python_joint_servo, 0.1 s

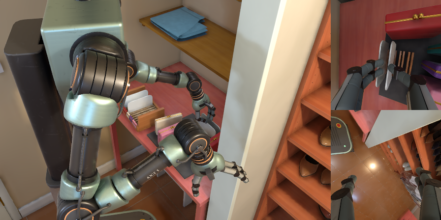R joints -23 18 142 12 -93 17, 362 -266 398, 40 0 -91, 91 -5 40, 126, tips 0 -75 146, 12 74 147, -12 74 147. L joints 6 8 64 15 -49 19, 503 291 121, 36 -6 -93, -84 -45 -30, 9, tips 0 13 145, 12 -12 146, -12 -13 146. Torso joints 923. Base. Camera 112 -795 1185, 13 74 -66, 99 -17 0
right.servo_j([-0.399, 0.316, 2.472, 0.216, -1.627, 0.294])
right.gripper.move(0.126)
right.move_thumb(0.000, -0.075, 0.146)
right.move_index(0.012, 0.074, 0.147)
right.move_middle(-0.012, 0.074, 0.147)
left.servo_j([0.103, 0.140, 1.109, 0.260, -0.853, 0.333])
left.gripper.move(0.009)
left.move_thumb(0.000, 0.013, 0.145)
left.move_index(0.012, -0.012, 0.146)
left.move_middle(-0.012, -0.013, 0.146)
torso.move(0.923)
base.move(0.000, 0.000, 0.000)

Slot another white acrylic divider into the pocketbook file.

left.servo_j([0.113, 0.135, 1.077, 0.253, -0.831, 0.320])
left.move_index(0.012, -0.013, 0.146)
